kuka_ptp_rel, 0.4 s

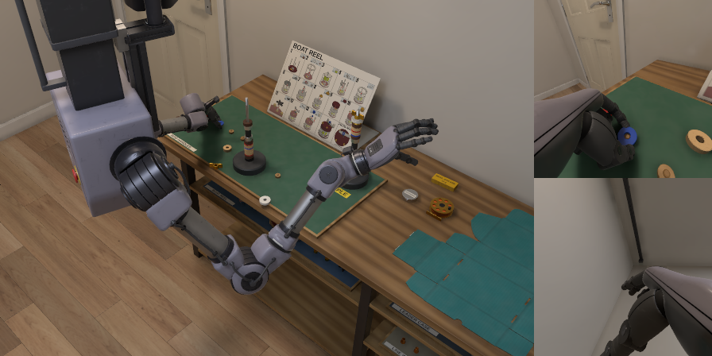R joints 26 14 111 138 30 -136, 684 -318 495, 92 -36 -18, 16 -9 98, 96, tips 15 -12 123, 26 105 124, 5 106 125, -16 106 122, -40 102 103. L joints 6 31 67 -3 -43 99, 501 607 26, 48 -12 -87, -15 -99 6, 13, tips 14 -26 124, 22 -65 125, 5 -44 67, -12 -41 58, -27 -38 54. Torso joints 491. Base. Camera -134 -1170 1369, 32 68 -66, 90 -44 -1

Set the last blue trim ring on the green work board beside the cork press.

R: PTP_REL {A1 0.04, A2 0.01, A3 -0.05, A4 -0.01, A5 -0.03, A6 0.02}
L: PTP_REL {A1 -2.37, A2 2.65, A3 7.16, A4 3.09, A5 -4.88, A6 -0.31}
L: GRIP(0.4)
L: SET_thumb({thumb_x 1.9, thumb_y -0.9, thumb_z 0.5})
L: SET_middle({middle_x 0.0, middle_y -0.1, middle_z -3.9})
L: SET_ring({ring_x -0.2, ring_y -1.6, ring_z -2.7})
L: SET_little({little_x -0.1, little_y -1.3, little_z -3.2})
